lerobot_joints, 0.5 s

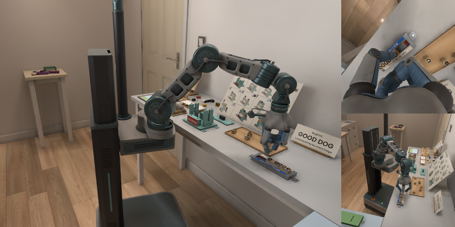R joints 90 -62 32 80 0 67 -45, 456 -378 75, 0 0 -100, 95 30 0, 26, tips 0 -22 157, -23 0 94, 0 22 157, 16 0 122. Torso joints 498. Base. Camera -178 -1048 528, 28 89 -36, 96 -29 2
{"j1.pos": 90.3, "j2.pos": -62.3, "j3.pos": 32.3, "j4.pos": 80.0, "j5.pos": 0.1, "j6.pos": 67.5, "j7.pos": -45.4, "grip.pos": 16, "thumb_x.pos": 0.0, "thumb_y.pos": -22.3, "thumb_z.pos": 157.4, "index_x.pos": -22.6, "index_y.pos": 0.0, "index_z.pos": 94.1, "middle_x.pos": 0.0, "middle_y.pos": 22.3, "middle_z.pos": 157.1, "ring_x.pos": 16.5, "ring_y.pos": 0.0, "ring_z.pos": 121.7, "t1.pos": 498.0, "forward.pos": 0.0, "left.pos": 0.0, "turn_left.pos": 0.0}

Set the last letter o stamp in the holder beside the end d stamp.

{"j1.pos": 84.6, "j2.pos": -67.6, "j3.pos": 32.4, "j4.pos": 77.7, "j5.pos": -0.1, "j6.pos": 69.6, "j7.pos": -54.8, "grip.pos": 16, "thumb_x.pos": 0.0, "thumb_y.pos": -22.2, "thumb_z.pos": 157.4, "index_x.pos": -23.4, "index_y.pos": 0.0, "index_z.pos": 98.3, "middle_x.pos": 0.0, "middle_y.pos": 22.4, "middle_z.pos": 157.1, "ring_x.pos": 24.8, "ring_y.pos": 0.0, "ring_z.pos": 105.8, "t1.pos": 497.5, "forward.pos": 0.1, "left.pos": 0.0, "turn_left.pos": 0.0}
